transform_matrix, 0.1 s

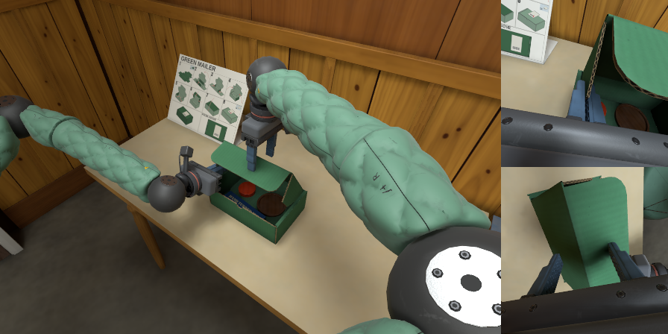R 807 -34 210, -11 0 -99, -99 1 11, 69. L 796 94 121, 95 1 -31, 1 -100 2, 2. Base. Camera 360 -347 697, 57 45 -69, 60 -80 -2
right matrix: -0.012 -0.994 -0.110 0.807 -1.000 0.012 -0.001 -0.034 0.002 0.110 -0.994 0.210; gripper: 0.069
left matrix: 0.310 0.014 0.951 0.796 0.024 -1.000 0.007 0.094 0.951 0.020 -0.310 0.121; gripper: 0.002
base: 0.000 0.000 0.000

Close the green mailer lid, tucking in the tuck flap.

right matrix: -0.003 -0.964 -0.267 0.813 -1.000 0.003 -0.003 -0.034 0.003 0.267 -0.964 0.183; gripper: 0.070
left matrix: 0.320 0.017 0.947 0.796 0.027 -1.000 0.009 0.094 0.947 0.022 -0.320 0.122; gripper: 0.000
